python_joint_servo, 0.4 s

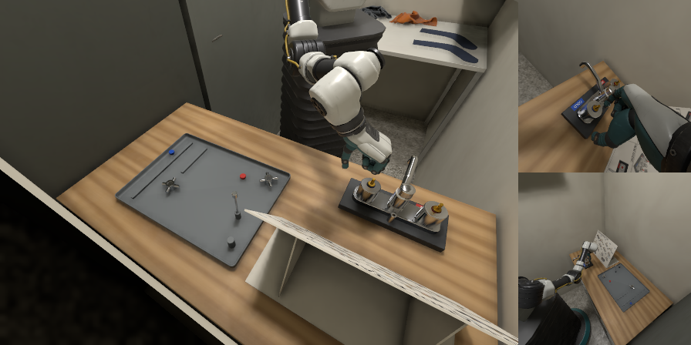R joints 44 5 71 37 -95 -55, 600 -173 146, 0 1 -100, 48 88 1, 39, tips 15 9 124, 15 84 125, 6 43 75, -10 41 65, -22 39 59. Torso joints 448. Base. Camera 922 -487 589, -64 11 -76, 22 97 -4
arm.servo_j([0.769, 0.082, 1.231, 0.639, -1.655, -0.952])
arm.gripper.move(0.039)
arm.move_thumb(0.015, 0.009, 0.124)
arm.move_index(0.015, 0.084, 0.125)
arm.move_middle(0.006, 0.043, 0.075)
arm.move_ring(-0.010, 0.041, 0.065)
arm.move_little(-0.022, 0.039, 0.059)
torso.move(0.448)
base.move(0.000, 0.000, 0.000)

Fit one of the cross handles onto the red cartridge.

arm.servo_j([0.608, 0.232, 1.481, 0.658, -1.593, -0.652])
arm.gripper.move(0.040)
arm.move_index(0.015, 0.085, 0.125)
arm.move_little(-0.022, 0.039, 0.060)
